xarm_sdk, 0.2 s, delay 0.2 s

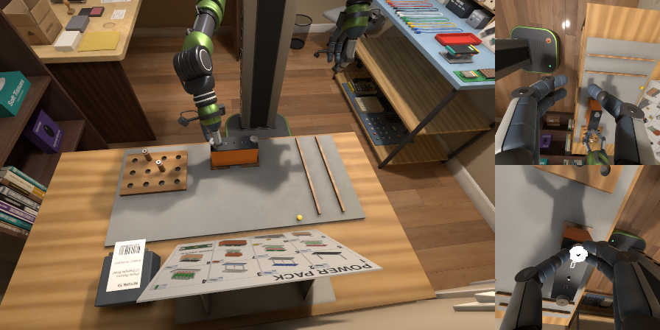R 576 -283 128, -2 0 -100, -93 -36 1, 19, tips 0 -19 145, 12 16 146, -12 18 146. L 454 104 306, 0 -1 -100, 100 0 0, 30, tips 0 24 145, 12 -23 146, -12 -23 147. Base. Camera 1040 -245 688, -54 9 -84, 11 99 3
right.set_servo_cartesian([576.2, -283.0, 127.7, 179.2, 0.6, -69.0])
right.set_gripper_position(126)
right.move_thumb(0.0, -18.9, 145.0)
right.move_index(11.5, 16.0, 146.0)
right.move_middle(-11.5, 18.0, 146.2)
left.set_servo_cartesian([454.4, 103.6, 306.1, -179.9, 0.7, 89.9])
left.set_gripper_position(200)
left.move_thumb(0.0, 23.9, 145.0)
left.move_index(11.5, -22.5, 146.5)
left.move_middle(-11.5, -23.1, 146.6)
base.move(0.0, 0.0, 0.0)

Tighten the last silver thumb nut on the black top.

right.set_servo_cartesian([576.8, -282.3, 127.7, 180.1, 0.1, -59.2])
right.set_gripper_position(157)
right.move_thumb(0.0, -21.5, 145.1)
right.move_index(11.5, 18.9, 146.1)
right.move_middle(-11.5, 20.8, 146.3)
left.set_servo_cartesian([454.7, 103.3, 306.1, -179.9, 0.7, 89.9])
left.move_thumb(0.0, 23.1, 144.9)
left.move_index(11.5, -22.2, 146.4)
left.move_middle(-11.5, -23.2, 146.5)
